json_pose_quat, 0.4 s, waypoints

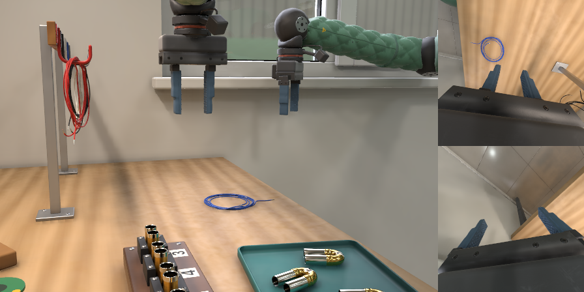R 697 -345 153, 0 0 -100, 0 100 0, 110. L 773 84 184, 0 0 -100, 78 62 0, 44. Camera 448 778 244, 36 -92 -17, -93 -37 1
{"right": {"position": [0.697, -0.345, 0.153], "rotation": [0.001, 0.001, -1.000, 0.000], "gripper": 0.110}, "left": {"position": [0.773, 0.084, 0.184], "rotation": [0.001, -0.433, -0.901, -0.002], "gripper": 0.044}}

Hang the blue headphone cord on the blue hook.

{"right": {"position": [0.697, -0.345, 0.152], "rotation": [0.001, 0.000, -1.000, 0.000]}, "left": {"position": [0.756, 0.055, 0.042], "rotation": [0.000, -0.433, -0.901, -0.002]}}
